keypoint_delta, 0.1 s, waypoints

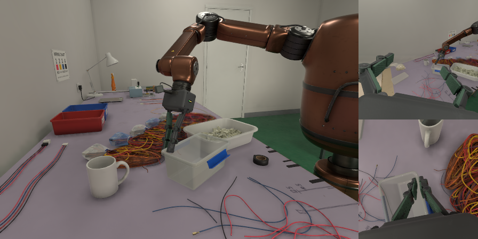R -38 269 603, -22 91 -36, -75 7 65, 9. L 508 -103 249, -97 7 23, 24 38 89, 138. Camera 373, 0 29 96, 100 1 0

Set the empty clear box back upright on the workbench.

R501500500491501505505499494 L500501501501499499501500499
